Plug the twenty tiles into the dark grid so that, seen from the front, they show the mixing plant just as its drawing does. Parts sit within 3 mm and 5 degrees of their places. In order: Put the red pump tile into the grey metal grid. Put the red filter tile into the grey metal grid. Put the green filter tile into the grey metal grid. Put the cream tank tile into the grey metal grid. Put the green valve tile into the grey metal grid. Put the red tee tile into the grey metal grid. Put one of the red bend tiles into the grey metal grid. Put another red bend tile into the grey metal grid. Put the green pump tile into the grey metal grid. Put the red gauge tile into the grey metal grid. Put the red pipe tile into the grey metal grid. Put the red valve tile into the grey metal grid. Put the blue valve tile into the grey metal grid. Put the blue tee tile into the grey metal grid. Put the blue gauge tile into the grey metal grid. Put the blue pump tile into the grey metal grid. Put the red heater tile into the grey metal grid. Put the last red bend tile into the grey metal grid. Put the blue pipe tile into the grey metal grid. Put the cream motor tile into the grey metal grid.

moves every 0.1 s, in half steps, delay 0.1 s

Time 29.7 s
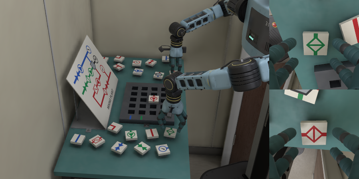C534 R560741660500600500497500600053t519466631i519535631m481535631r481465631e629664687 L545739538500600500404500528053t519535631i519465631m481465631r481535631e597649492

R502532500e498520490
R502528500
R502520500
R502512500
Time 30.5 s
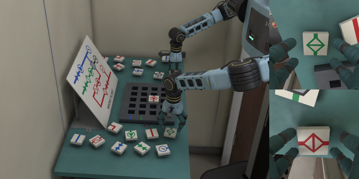C534 R560748660500600500497500600053t519466631i519535631m481535631r481465631e628669685 L545739538500600500404500528053t519535631i519465631m481465631r481535631e597649492

hold
R502500500t500505500i500495500m500495500r500505500
R502496500
R501480496i500495500r500505500
R500458488t500501500i500495500m500495500r500505500
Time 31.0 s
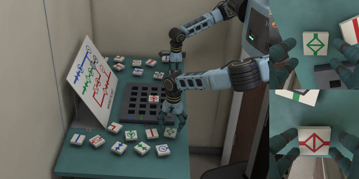C534 R560747660500600500497500600047t519469631i519532631m481532631r481468631e628669685 L545739538500600500404500528053t519535631i519465631m481465631r481535631e597649492

R492442459t500502500i500495499
R481436426500502500500t500509498i500486497m500486497r500514497
R471448392500504500500t500515497i500477494m500478494r500523494
R466466370500506500500t500517496i500475493m500475493r500526492e398512487
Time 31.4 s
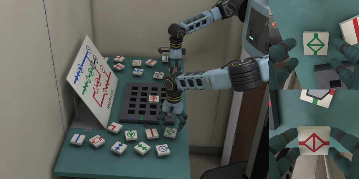C534 R557737649500600500498500600043t519470630i519530631m481530631r481470631e622668686 L545739538500600500404500528053t519535631i519465631m481465631r481535631e597649492

R464482360500508500500e392532468
R462492359498510500500e401560442
R462496357498510500500e412582417
R463498352498508500500e421590397
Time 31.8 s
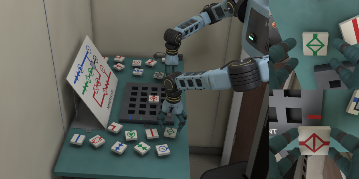C534 R551736628500600501503499600043t519471630i519530631m481529631r481471631e609672681 L545739538500600500404500528053t519535631i519465631m481465631r481535631e597649492

R463498354498506500500e427580388
R465498364498506502500e431556395
R472502389e439528418
R479504416e454514440
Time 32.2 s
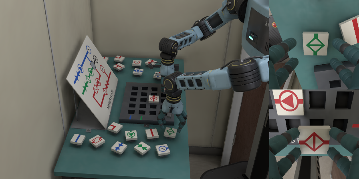C534 R544736605501600501507499600043t519471630i519530631m481530631r481471631e595686664 L545739538500600500404500528053t519535631i519465631m481465631r481535631e597649492

R490504451
hold
hold
R502498498
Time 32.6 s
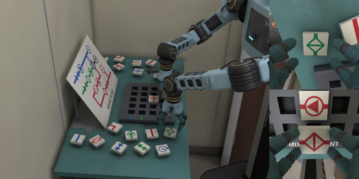C534 R542736596500600501507499600043t519471630i519530631m481530631r481471631e590688656 L545739538500600500404500528053t519535631i519465631m481465631r481535631e597649492

hold
hold
hold
R502512502 L500512502
R502524502 L498526502
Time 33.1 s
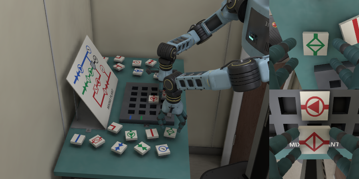C534 R542736596500600500507500600043t519471630i519530631m481530631r481471631e590688656 L545739538500600500404500528053t519535631i519465631m481465631r481535631e597649492

R502530502 L498536502
R502532500 L500536500
R502532500 L502528500
R504532499 L504522499
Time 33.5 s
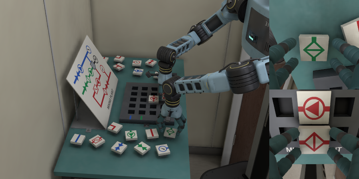C534 R542742597500600500507500600043t519471630i519530631m481530631r481471631e590689656 L545745538500600500404500528053t519535631i519465631m481465631r481535631e597653495

R504522499
hold
R502502500
hold
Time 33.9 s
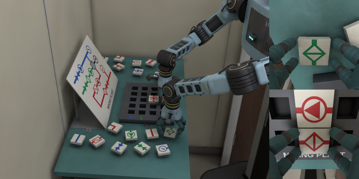C534 R542746597500600500507500600043t519471630i519530631m481530631r481471631e591689655 L545747538500600500404500528053t519535631i519465631m481465631r481535631e597655496

hold
Rt500508498i500487497m500487497r500512497 L502500498t500495500i500505500m500505500r500495500
R502496500t500501500i500501500m500501500r500501500 L502498500
Rt500498500i500502500m500502500r500498500 L504484499t500495500i500505500m500505500r500495500
R502492500t500496500i500504500m500504500r500496500 L507464503t500498500i500505500m500505500r500495500
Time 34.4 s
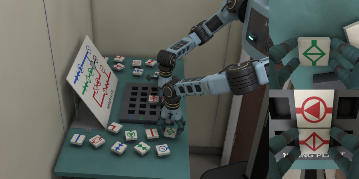C534 R542746597500600500507500600045t519470630i519531631m481531631r481470631e591689656 L545747538500600500404500528047t519531631i519468631m481468631r481532631e597655496

R505476503i500503500m500503500 L511450506500496500500t500497499
R510460510500502500500 L519446513500490500500t500491498i500514497m500514497r500486497
R523454532500512500500t500498500r500498500 L527452523500482500500t500485496i500523493m500523493r500477493
R534460557500530500500m500501500e532486551 L534460530500472500500t500483496i500526492m500526492r500475492
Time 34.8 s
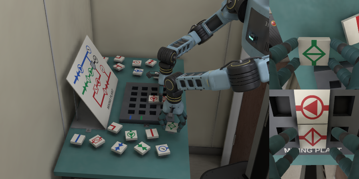C534 R543741598500600500508500600051t519467630i519534631m481534631r481466631e591688657 L547740540500600500403500524044t519530630i519470631m481470631r481530631e596650493

R545472573500564500500t500499501e554488557 L538468535502464500500t500484496
R548484580500594498500e568490556 L542474539502458500500
R551492582500618498500e577492550 L545482540502454500500
R551496584502630498500e585498540 L545488542500454498500
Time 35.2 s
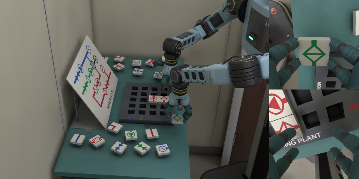C534 R551737612500600499554501584053t519465631i519535631m481534631r481466631e603685669 L554734547499600500400499499043t519529630i519470631m481471631r481529631e596645492

R551498584502634500500e594500531 L545492542500460498500
R551500584502628500500e589486536 L545494542500466498500
R548500576502604500500e576478532 L544496538500476500500
R539500564502574498500 L541498535502484500500
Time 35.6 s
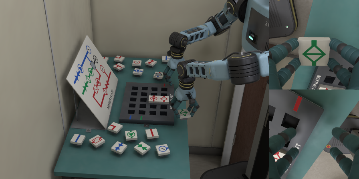C534 R558736624499600499595501532053t519465631i519535631m481534631r481466631e615685673 L560733554500600500402500479043t519529630i519470631m481471631r481529631e595644494

R526500540504544497500 L529498523502492500500
R514500520 L514498511
hold
hold
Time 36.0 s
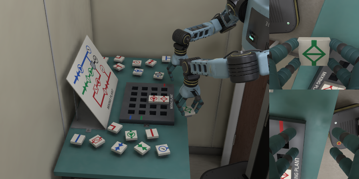C534 R562736631500600500600500507053t519465631i519535631m481534631r481466631e623682676 L565733558500600500403500474043t519529630i519470631m481471631r481529631e595644495

hold
hold
B503500497
B511499489
B522498478
